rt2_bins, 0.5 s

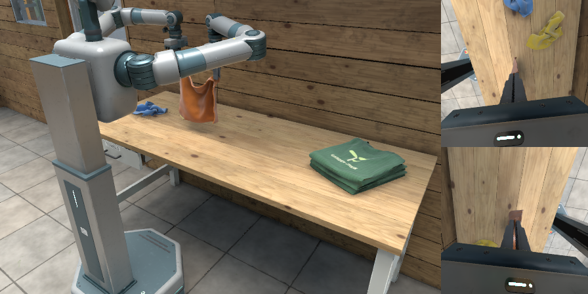R 574 -188 1146, 0 0 -100, -100 0 0, 6. L 574 67 1146, 0 1 -100, 100 0 0, 3. Base. Camera -758 -1207 1648, 70 53 -47, 59 -81 -3

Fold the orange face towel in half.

0 128 128 128 128 128 128 240 128 128 128 128 128 128 253 128 128 128
